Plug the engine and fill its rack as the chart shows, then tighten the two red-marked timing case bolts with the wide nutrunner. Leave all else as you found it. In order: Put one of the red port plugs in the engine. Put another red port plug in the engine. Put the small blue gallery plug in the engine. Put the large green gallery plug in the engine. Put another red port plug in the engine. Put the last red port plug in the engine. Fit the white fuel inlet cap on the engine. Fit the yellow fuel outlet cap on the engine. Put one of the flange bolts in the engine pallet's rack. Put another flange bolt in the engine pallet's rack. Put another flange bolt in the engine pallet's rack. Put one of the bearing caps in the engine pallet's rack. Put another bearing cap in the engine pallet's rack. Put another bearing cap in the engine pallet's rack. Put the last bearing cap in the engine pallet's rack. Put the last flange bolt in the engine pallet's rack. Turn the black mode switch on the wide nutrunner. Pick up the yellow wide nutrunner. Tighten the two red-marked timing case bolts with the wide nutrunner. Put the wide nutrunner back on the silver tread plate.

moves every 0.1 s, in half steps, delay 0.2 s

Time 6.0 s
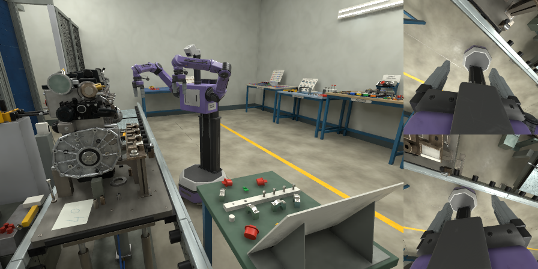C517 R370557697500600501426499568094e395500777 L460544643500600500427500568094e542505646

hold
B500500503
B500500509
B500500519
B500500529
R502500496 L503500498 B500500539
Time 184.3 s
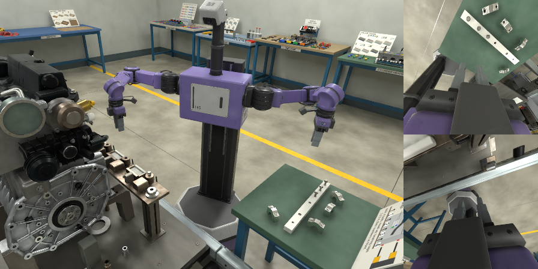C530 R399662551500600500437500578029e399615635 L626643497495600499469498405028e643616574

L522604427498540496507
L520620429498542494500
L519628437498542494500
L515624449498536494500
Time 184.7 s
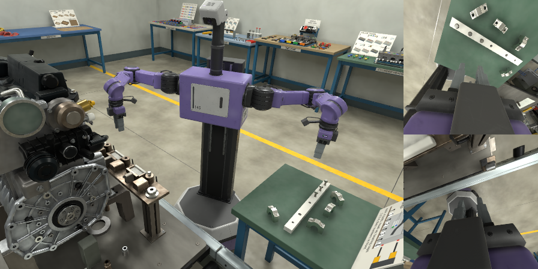C530 R399662551500600500437500578029e399615635 L628654489496600500455499410035e645617569

L512612459498532496500
L509588472498524498500
L505564482498518498500
L501538490
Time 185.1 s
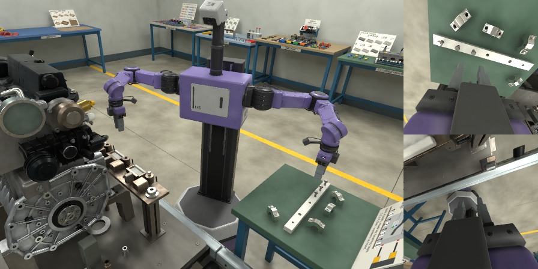C530 R399662551500600500437500578029e399615635 L631673480499600501438500422035e646620562

hold
hold
L500502500
hold
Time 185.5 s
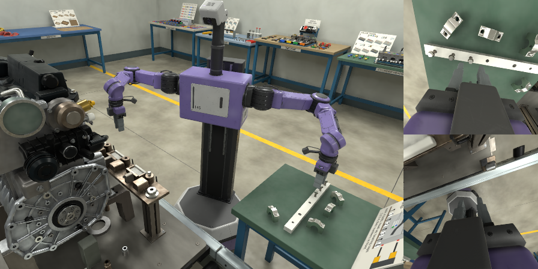C530 R399662551500600500437500578029e399615635 L632681477500600500432500427035e647621560

hold
L500516500
L500534500
L500552500
L500558500
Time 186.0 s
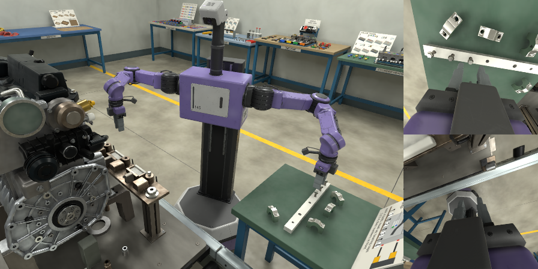C530 R399662551500600500437500578029e399615635 L632683477500600500432500427035e646621560

L500552500
L500538502
L500522502
L500510500
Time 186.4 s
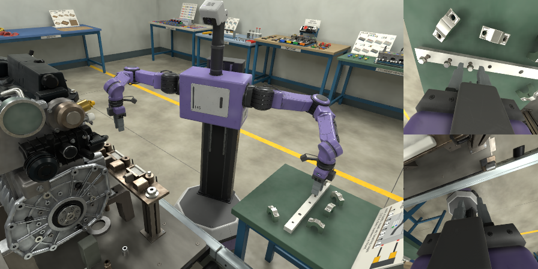C530 R399662551500600500437500578029e399615635 L632691477500600500432500427035e646622559

hold
hold
hold
L500500500500500500466
hold
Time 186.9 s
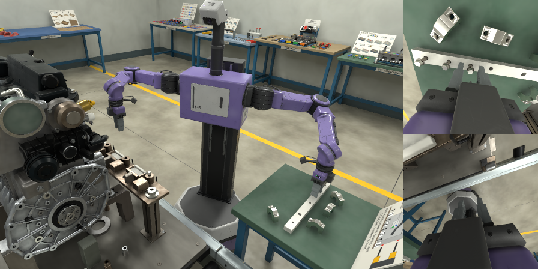C530 R399662551500600500437500578029e399615635 L632693477500600500432500427035e646623559

hold
hold
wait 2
L500486500
L500470500
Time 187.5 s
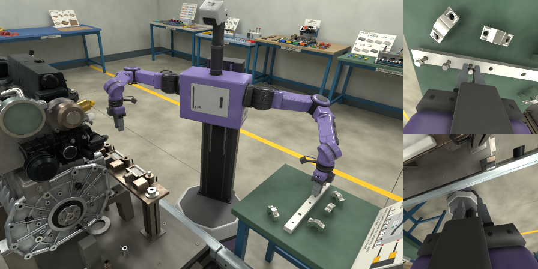C530 R399662551500600500437500578029e399615635 L632693477500600500432500427016e646623559

L498440500
L494414498
L480388493500502500500
L463374486500506500500
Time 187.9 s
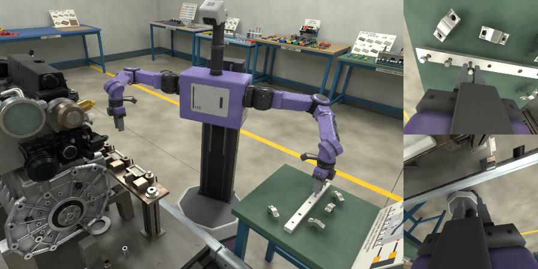C530 R399662551500600500437500578029e399615635 L632688477500600500432500427016e646622559

L441364477502508500500
L420360472502510500500
L406360467502512500500
L396362465502514500500
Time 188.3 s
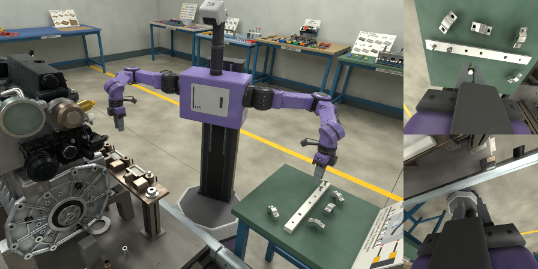C530 R399662551500600500437500578029e399615635 L626668475500600499430500428016e647619557

L386368466500516502500
L378376466500516502500
L372390466500518502500
L374404466500516500500
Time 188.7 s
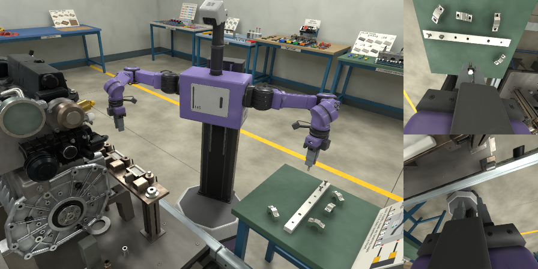C530 R399662551500600500437500578029e399615635 L608644469500600500424500435016e647613539

L390428471500514500500
L415450480500512500500
L447472489
L474486495500504502500
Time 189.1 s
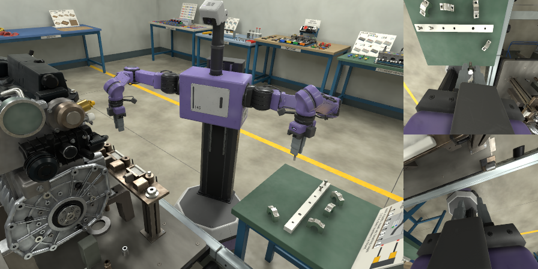C530 R399662551500600500437500578029e399615635 L592632464501600500420500440016e643610525

hold
hold
hold
hold
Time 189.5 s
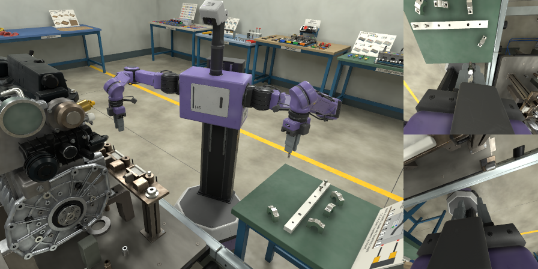C530 R399662551500600500437500578029e399615635 L587630463500600500418500442016e640609518

B500500495
B501500486
B502500474
L496500500 B504500464
R498502502 B505500454
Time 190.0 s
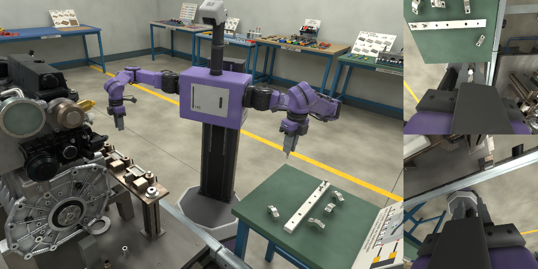C530 R398662555500600500440500580029e401615639 L583630461500600500416499445016e638609514

L496500498 B505500445
B505500437
B506500431
B507500425
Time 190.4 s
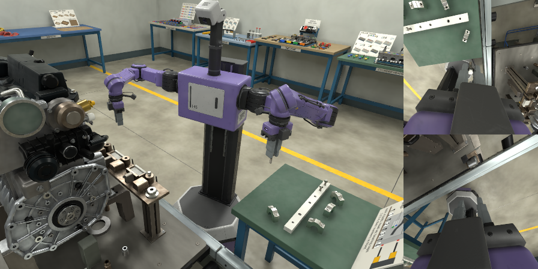C530 R393662573500600500453500588029e409615655 L561630451500600500409500458016e624609496

R498500502 L498500500 B508499420
B508499417
B508499416
B507499416
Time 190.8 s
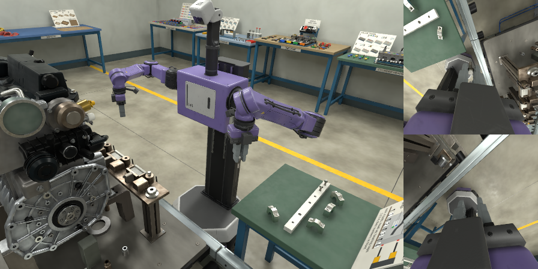C530 R391662596500600500471500596029e421615671 L532630444500600500403500477016e606609478

B507499417
B507499420
B507499424
B507499429
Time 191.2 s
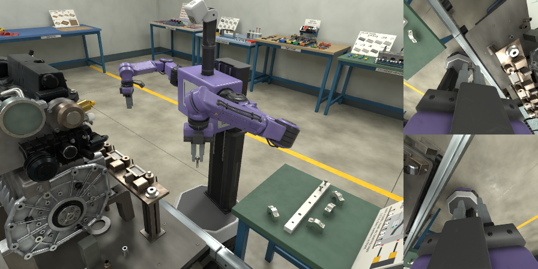C530 R397662629500600500498500600029e448615694 L492630444500600500400500504016e568609455

B506500436
B505500443
R500498498 B504500452
B504500461
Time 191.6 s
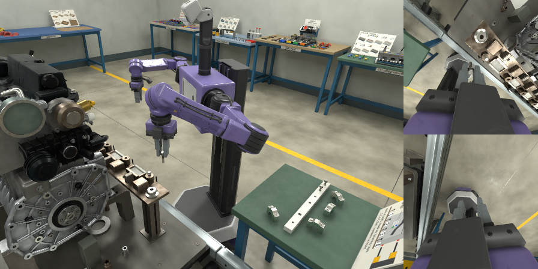C530 R405662649500600500516500599029e468615705 L464630451500600500403500523016e541609447

L502500498 B503500471
R500500498 L502500498 B502500481
R500500498
L504498498
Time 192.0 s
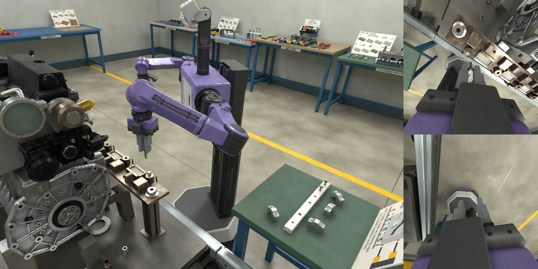C530 R410662658500600500525500597029e477615708 L452630455500600500405500531016e529609445

R500500498
hold
L500500500
hold
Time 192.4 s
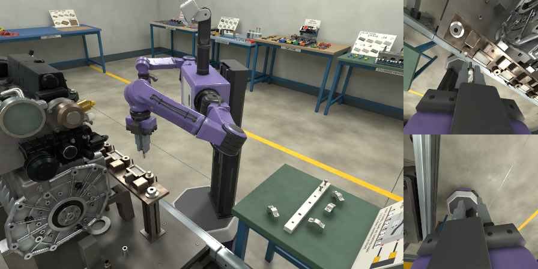C530 R411662659500600500526500597029e478615708 L451630455500600500405500532016e527609445

hold
L490500508500502500500
L479502521500504500500
L458504540500508500500
L441508559500512500500
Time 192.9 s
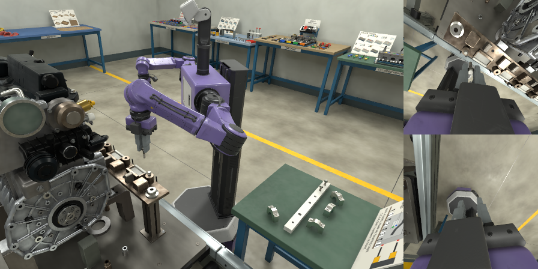C530 R411662659500600500526500597029e478615708 L451630456500600500405500532016e527609445

L420514580500514500500
L409520593500516500500
L407522595500518502500
L414524586500516502500
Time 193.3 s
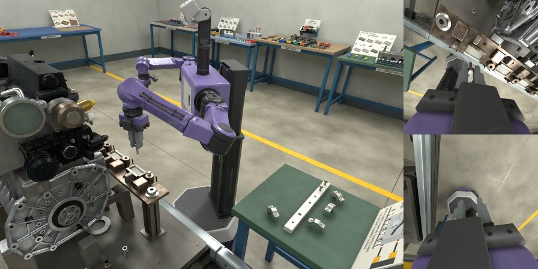C530 R410662659500600500525500597029e478615708 L440632467500600500408500538016e514608444

L433520567502512502500
L452516548502508502500e438510511
L473508527
hold
